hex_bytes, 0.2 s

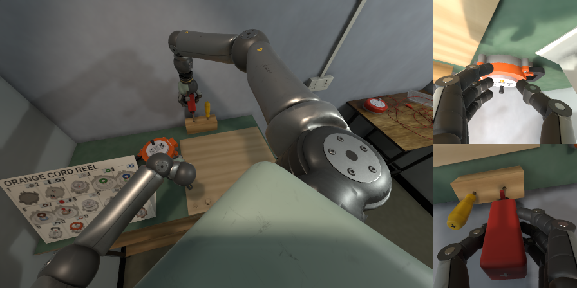R -136 520 698, -2 97 24, -99 2 -15, 36, tips 0 -27 145, 23 25 145, 0 27 146, -23 18 146. L -199 619 352, -42 74 52, -77 2 -64, 33, tips 0 26 145, 23 -25 147, 0 -24 147, -23 -25 147. Base. Head -46 52. Camera 1538, 0 79 62, 100 0 0

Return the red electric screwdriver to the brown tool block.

8307FF8C9800800800D61800800800800800800800800800800800800800800800800800800BC2800800800800800800800800800800800800800800800800800
